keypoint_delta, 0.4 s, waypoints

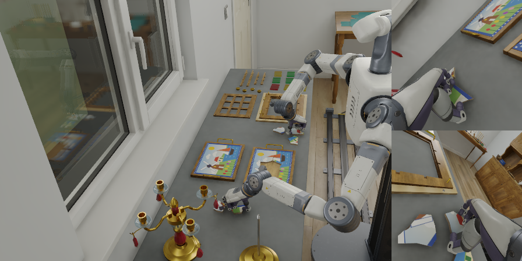R 425 1120 1694, 0 100 -1, 86 1 51, 30, tips 16 16 108, 16 78 108, 7 44 68, -10 40 61, -21 40 55. L 64 1121 1156, 0 100 0, 91 0 -42, 30, tips 16 -16 108, 16 -78 109, 6 -43 69, -10 -40 61, -21 -40 55. Base. Camera 1126, -5 53 85, 100 9 0

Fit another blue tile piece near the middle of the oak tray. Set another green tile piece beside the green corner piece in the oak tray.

R488472484513500508487499492t500511497i502488497m500500496r500501496l500501497 L500500500487499506514500494t501488497i502512496m500500496r500499496l500499497 B500500500
